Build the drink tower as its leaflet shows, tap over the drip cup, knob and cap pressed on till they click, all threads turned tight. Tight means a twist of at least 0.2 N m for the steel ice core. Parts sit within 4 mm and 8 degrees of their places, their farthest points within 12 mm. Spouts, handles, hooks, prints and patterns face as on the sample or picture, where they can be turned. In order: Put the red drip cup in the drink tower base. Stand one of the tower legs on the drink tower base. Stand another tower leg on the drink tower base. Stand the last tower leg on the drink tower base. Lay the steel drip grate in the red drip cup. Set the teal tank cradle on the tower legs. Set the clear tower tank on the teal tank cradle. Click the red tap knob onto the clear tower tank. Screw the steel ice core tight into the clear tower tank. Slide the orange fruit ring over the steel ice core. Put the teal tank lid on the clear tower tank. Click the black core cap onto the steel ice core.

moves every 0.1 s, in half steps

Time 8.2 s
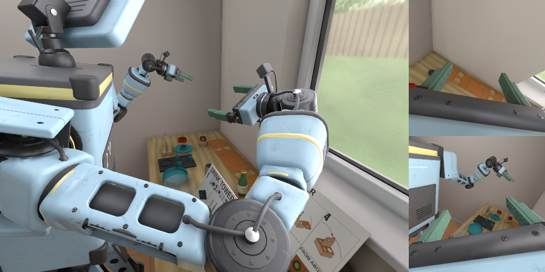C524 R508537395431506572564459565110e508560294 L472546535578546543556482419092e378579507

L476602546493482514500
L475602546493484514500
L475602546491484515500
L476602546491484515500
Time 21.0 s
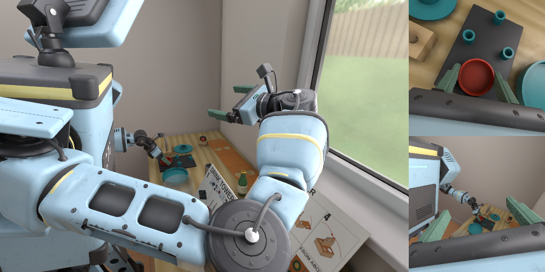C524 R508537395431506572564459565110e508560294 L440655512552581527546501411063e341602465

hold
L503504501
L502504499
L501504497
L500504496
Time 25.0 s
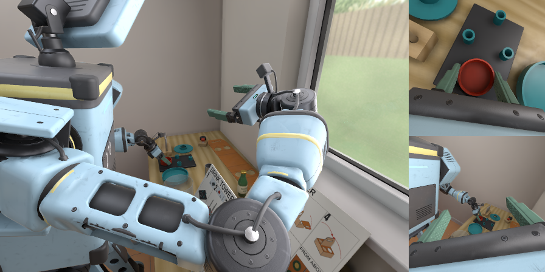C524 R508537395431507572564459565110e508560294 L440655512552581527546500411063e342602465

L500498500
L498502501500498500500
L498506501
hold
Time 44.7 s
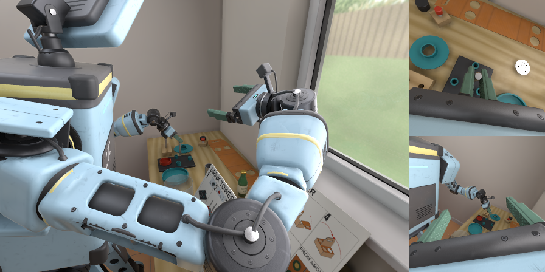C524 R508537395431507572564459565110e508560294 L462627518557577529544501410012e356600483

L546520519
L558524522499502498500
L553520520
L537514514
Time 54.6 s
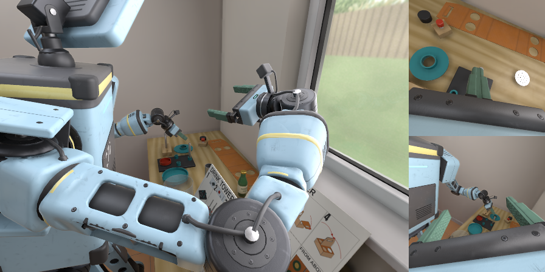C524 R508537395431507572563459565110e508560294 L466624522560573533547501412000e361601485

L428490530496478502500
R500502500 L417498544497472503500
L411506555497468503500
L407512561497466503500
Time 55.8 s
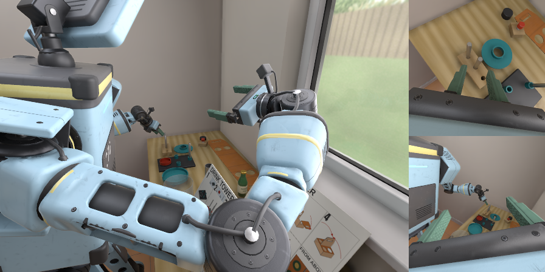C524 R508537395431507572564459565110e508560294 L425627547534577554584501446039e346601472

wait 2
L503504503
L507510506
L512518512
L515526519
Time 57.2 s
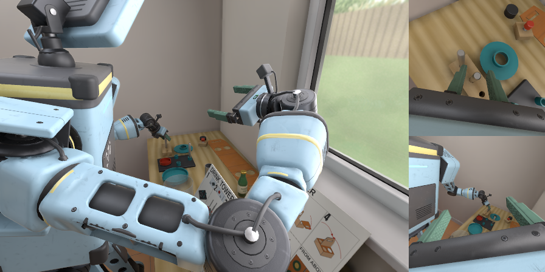C524 R508537395431507572564459565110e508560294 L432640557535577554584500446039e355604477

hold
L500500500500500500461
hold
hold
hold
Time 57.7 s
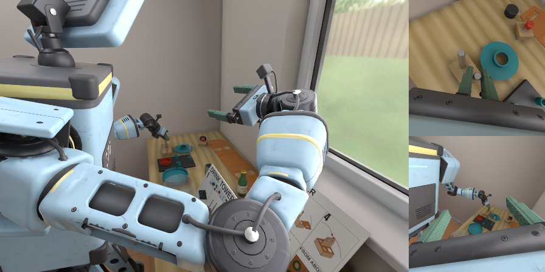C524 R508537395431506572564459565110e508560294 L432640557535577554584500446013e355604477

hold
hold
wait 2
L500492500
L500480500
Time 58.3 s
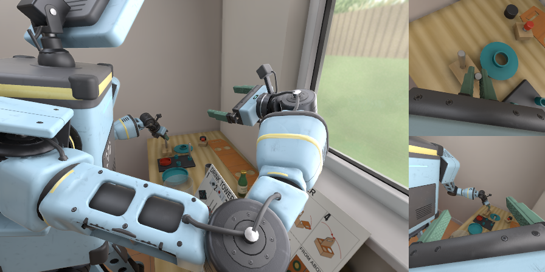C524 R508537395431506572564459565110e508560294 L432639557535577554584500446012e355604477

L500460500
L499446498
L503440492500502500500
L504444481500506500500
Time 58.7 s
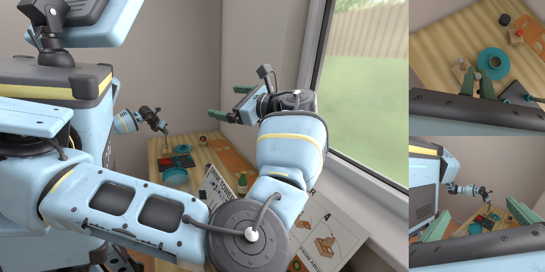C524 R508537395431506572564459565110e508560294 L433627555536577553583500445012e354601479

L510462454500512500500
L516482427500520500500
L519498404500526500500
L521506394500528500500e466498467
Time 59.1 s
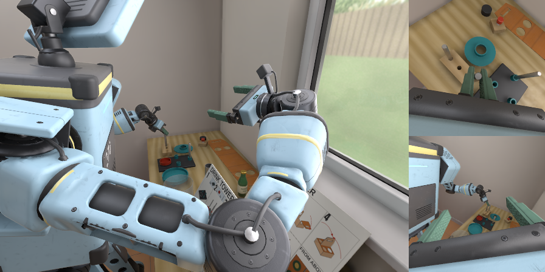C524 R508537395431506572564459565110e508560294 L436624538543577548574500432012e348600476

L522510396500528500500
L520510408499526498500
L516508432497520499500
L509504457498512501500
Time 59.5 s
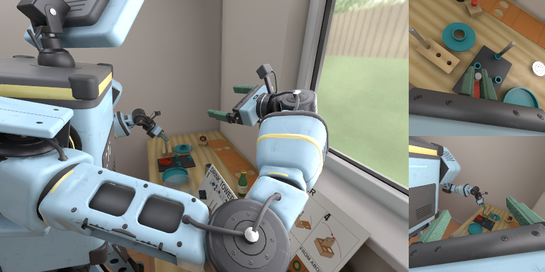C524 R508537395431506572564459565110e508560294 L440626521551577539561500421012e343600470

L504502481
L500502496500502500500
hold
hold
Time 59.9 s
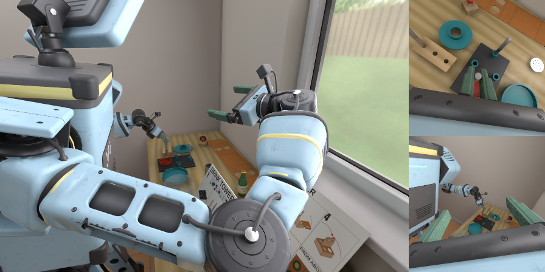C524 R508537395431506572564459565110e508560294 L440626519551577538560500420012e342600469

L513504510
L526512519
L542520530
L552522538502500499500
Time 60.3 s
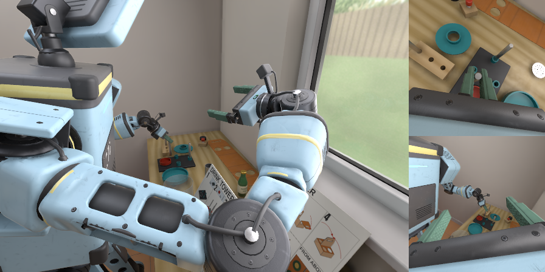C524 R508537395431507572564459565110e508560294 L447629524551577538560500420012e347602473

L546520534
L532514523
L516506511
hold
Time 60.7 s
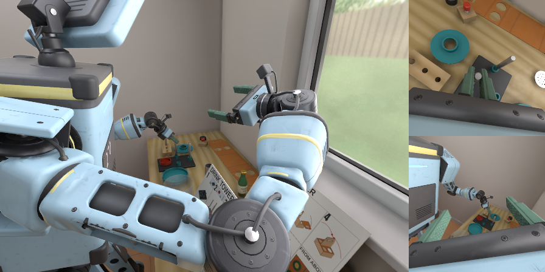C524 R508537395431507572564459565110e508560294 L453632528551577539560500420012e355603477

L500500500
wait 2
L500504500
L500510500
L500512500
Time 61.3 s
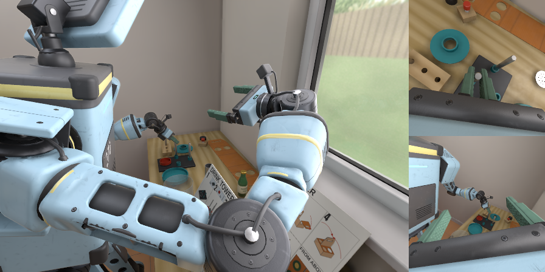C524 R508537395431506572564459565110e508560294 L453633528551577539560500420012e355604477

L499512498
L499512498
L500512500
L500518500
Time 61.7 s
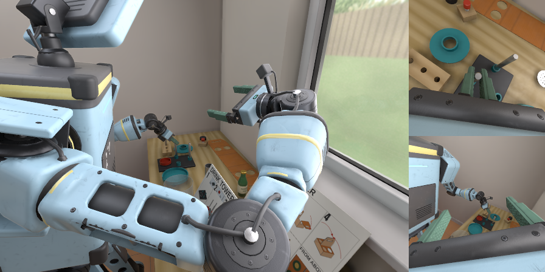C524 R508537395431506572564459565110e508560294 L453634528551576539560501420012e355604476

L500522500
L499528498
L499532498
L500502500496500502500
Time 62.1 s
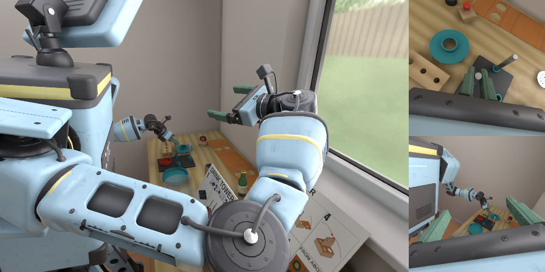C524 R508537395431506572564459565110e508560294 L453635528552575541560501420012e354604476

hold
hold
hold
hold
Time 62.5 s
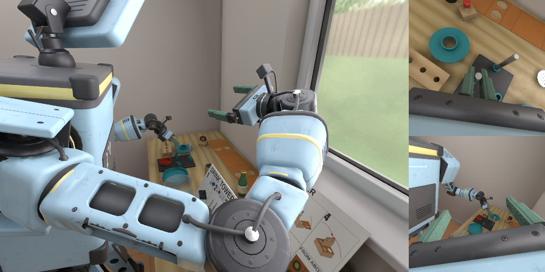C524 R508537395431507572564459565110e508560294 L453635528551576539560500420012e355604476

hold
L500498500500500500527
hold
hold
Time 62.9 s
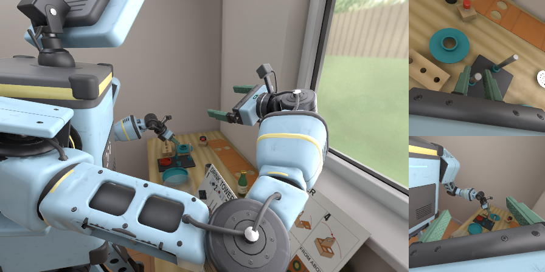C524 R508537395431507572564459565110e508560294 L453634528551576539560500420033e355604476

hold
hold
hold
L500490500
L500468500
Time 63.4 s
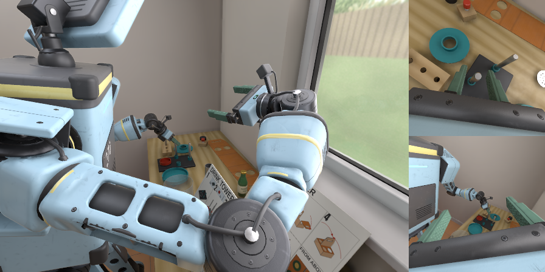C524 R508537395431506572564459565110e508560294 L453634528551576539560500420039e355604477

L500454500
L500448500
L499462498
L497480499
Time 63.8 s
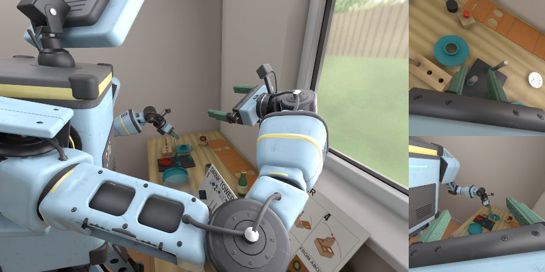C524 R508537395431506572564459565110e508560294 L453624528551576539560500420039e355601480

L497496497
L496500495
hold
hold
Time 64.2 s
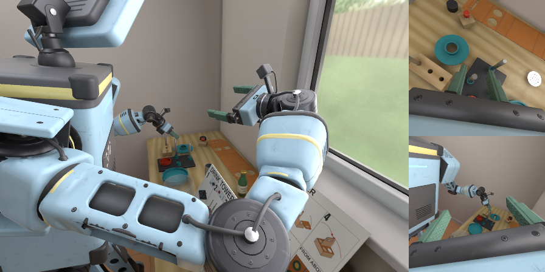C524 R508537395431506572564459565110e508560294 L452623527551576539560500420039e354601479

L498500501500500500461
hold
L500500500
hold
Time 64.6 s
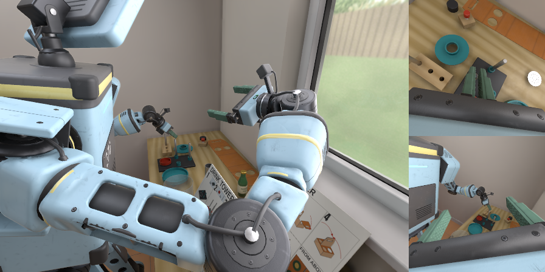C524 R508537395431506572564459565110e508560294 L452623527551576539560500420000e354601479

hold
hold
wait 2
L500504500
L500508500
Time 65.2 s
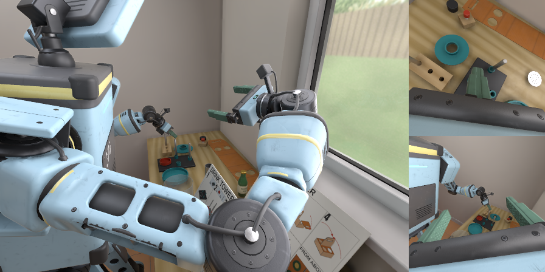C524 R508537395431506572564459565110e508560294 L452624528551576539560500420000e354601479

L500512500
L499512498
L499512498
L499512498
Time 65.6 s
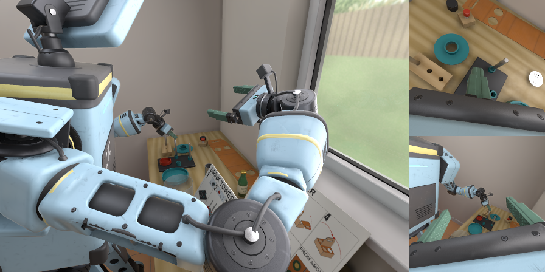C524 R508537395431506572564459565110e508560294 L452625527552576539560500420000e354602478

L497518499
L497522499
L497528499
L497532499
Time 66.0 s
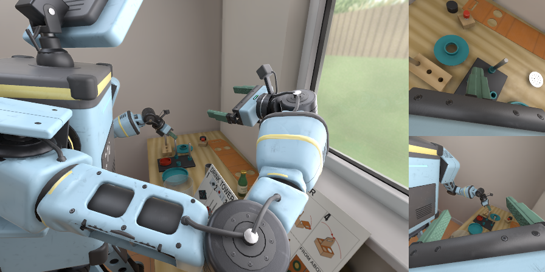C524 R508537395431506572564459565110e508560294 L452625527553575540560501420000e353602477

L497538499
L497542499
L497548499
L496552500
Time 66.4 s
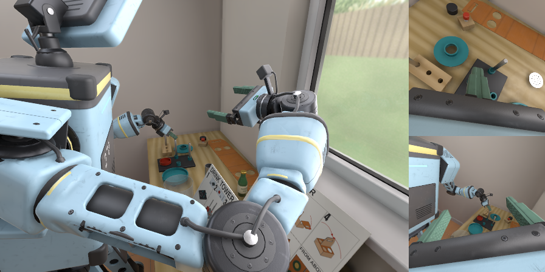C524 R508537394431506572564459565110e508560294 L452626527554573541560501420000e353603477

R503502507 L500504504498500501500
hold
hold
hold
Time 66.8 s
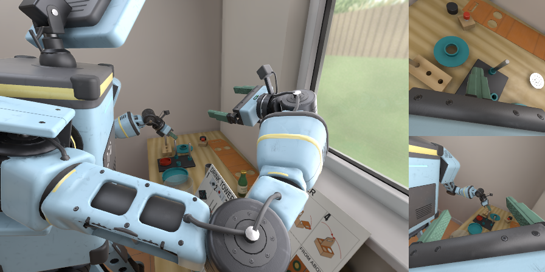C524 R508537395430507572563459565110e508560294 L452626528554574541560500420000e353603477

R498500496
hold
L500506500
L500514500499500503500
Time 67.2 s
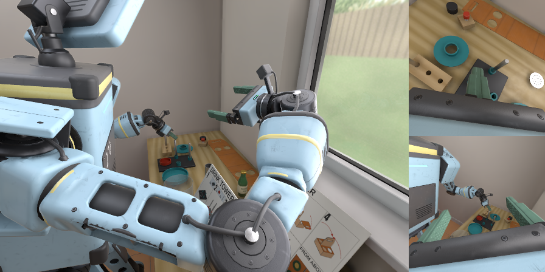C524 R508537395431507572564459565110e508560294 L452627528554574541560501420000e353603477

L499520498
L497524497
L496534495497500503500
L494542496494500505500
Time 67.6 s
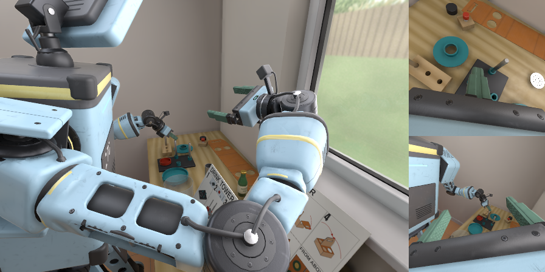C524 R508537394431506572564459565110e508560294 L452627527555572542560501420000e353603476

L495552498
L493560499492498508500
L493562499491498510500
L492562497
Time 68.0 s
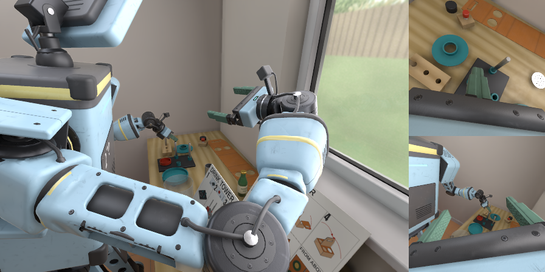C524 R508537394431506572564459565110e508560294 L452629527555572542560501420000e353604475

L489566496
hold
L490566498
hold
hold
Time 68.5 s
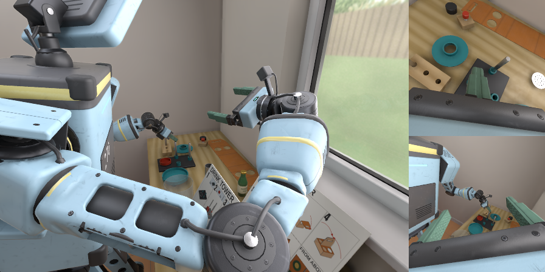C524 R508538394430506572564459565110e508560294 L452629527555571543560502420000e353604474

L490552498
L488536497
R501496508 L488522497
L490508498
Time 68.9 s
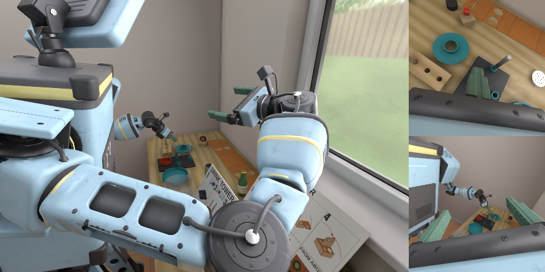C524 R508538395431506572564459565110e508561294 L451629527553574541560501420000e353604475

L494506496
L497506497495500504500
hold
hold
